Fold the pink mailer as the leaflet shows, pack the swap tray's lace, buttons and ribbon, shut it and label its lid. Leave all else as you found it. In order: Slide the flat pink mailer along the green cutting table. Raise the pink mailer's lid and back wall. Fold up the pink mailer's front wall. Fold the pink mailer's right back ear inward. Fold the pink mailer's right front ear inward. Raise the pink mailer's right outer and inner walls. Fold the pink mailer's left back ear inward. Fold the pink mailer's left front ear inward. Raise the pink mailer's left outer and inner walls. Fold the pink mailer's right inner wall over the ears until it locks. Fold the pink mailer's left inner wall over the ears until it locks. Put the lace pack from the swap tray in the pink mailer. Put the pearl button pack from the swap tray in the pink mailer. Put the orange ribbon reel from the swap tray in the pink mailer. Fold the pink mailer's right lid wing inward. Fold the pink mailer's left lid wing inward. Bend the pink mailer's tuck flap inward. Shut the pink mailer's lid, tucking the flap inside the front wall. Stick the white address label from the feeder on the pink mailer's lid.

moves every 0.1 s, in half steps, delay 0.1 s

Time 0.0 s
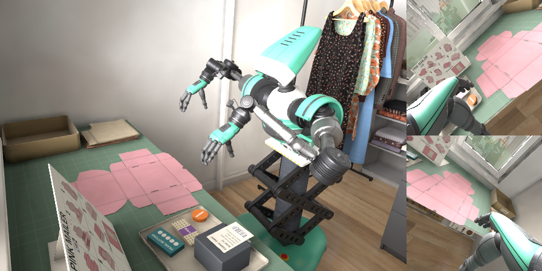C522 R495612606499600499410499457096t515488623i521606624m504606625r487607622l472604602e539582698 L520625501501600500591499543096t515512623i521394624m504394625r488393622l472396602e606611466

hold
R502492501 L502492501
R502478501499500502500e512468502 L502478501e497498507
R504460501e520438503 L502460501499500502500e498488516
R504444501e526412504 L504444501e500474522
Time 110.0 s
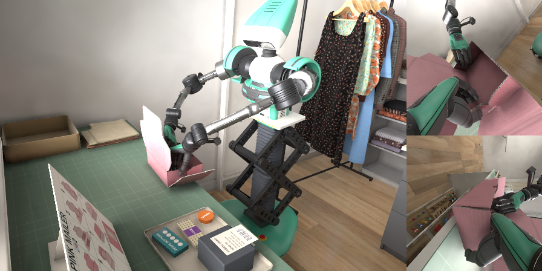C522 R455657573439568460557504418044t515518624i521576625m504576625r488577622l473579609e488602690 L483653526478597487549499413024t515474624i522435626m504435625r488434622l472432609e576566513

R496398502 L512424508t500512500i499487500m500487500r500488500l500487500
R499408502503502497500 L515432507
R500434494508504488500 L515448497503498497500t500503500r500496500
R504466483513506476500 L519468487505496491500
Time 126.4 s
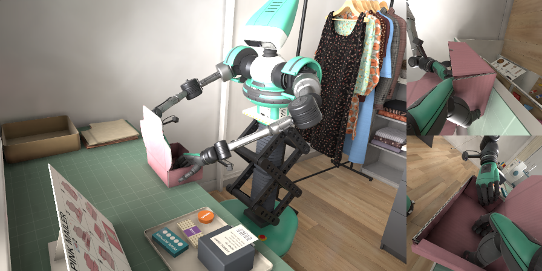C522 R463663560500600498545499410051t516514624i521579625m504579625r488580622l473582609e487602652 L484662525435567465545497411019t511470624i520433625m504438627r488442621l472442610e593582508

Rt500495501 L502518486500500497500t508463483i501520493m501517493r500504499
L502506486501502498500t508461481i500522492
L502496489504502501500m501518492
L501492490513500506500i500521493r501505498
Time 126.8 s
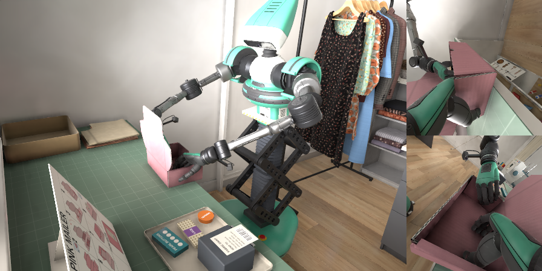C522 R463663560500600499545499410051t517514625i522579625m504579625r488580622l473582609e487602652 L484662525435568466545497411016t513467624i520434625m503438627r488442621l472442610e593581507

Rt498496500i500505501 L501486490522500514500i501517494m501515493
Rt497496500 L504484490527502518500
Ri499506500 L505484491528504519500t505464481i500510496m501512495r500505498l500502500
R499532507t496497499 L501484493518502516500i499508498m501511496l501504499
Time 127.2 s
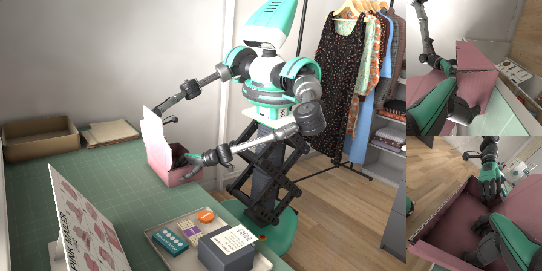C522 R463663559500600499545499411051t517513625i522578626m504579625r488580622l473582609e487602652 L485661524432568475545512412004t515464623i521445622m503445625r488443621l472441610e602592509

Ri498506500 L497486495509502511500t503464481i499507498
Rt497497500 Lr501507497l501506498
hold
Rt497498500
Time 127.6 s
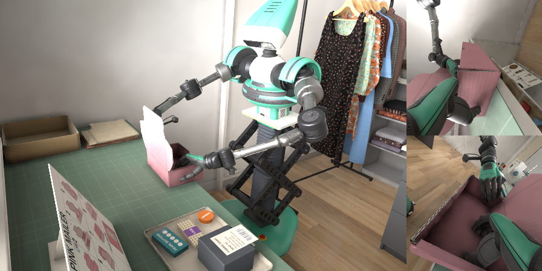C522 R463663559501600499545499411052t515513624i521580625m504579625r488580622l473582609e487602652 L485660524430568479544518412004t515464623i521446623m503445626r488443621l473440610e603594509

Lr500507497
Lt503464481
Rt498498500i499505501m501500501 Li500506498
Lt502464481r501508497
Rt497499500 L496494499496500502500t500470486i500502499m501509496r501507497
L494506500484500497500t499475490i500499500m501507497l501505498
Ri498505501 L492516503475500492500t498479491i500498500m501506497r500506497
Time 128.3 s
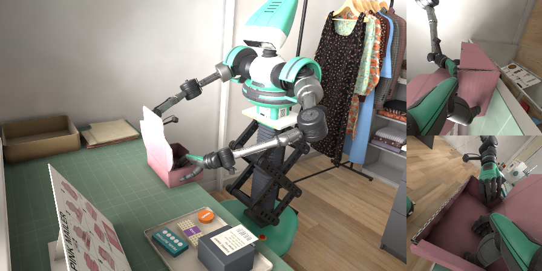C522 R463663559500600499545499411051t515513624i521579625m504579625r488580622l473582609e487602652 L485661523431568475545513411004t515464623i521444623m503445626r488443621l472441610e601591508

L492526506471500488500t498482493i500498501r500505498l501503499
Rt498500500 L492530503477500490500t498484494l501501500
Rt499500500i500505500 L493528502486502495500t498486495m501506498
Lt503487495i499503498m501507497r500501500l499499500
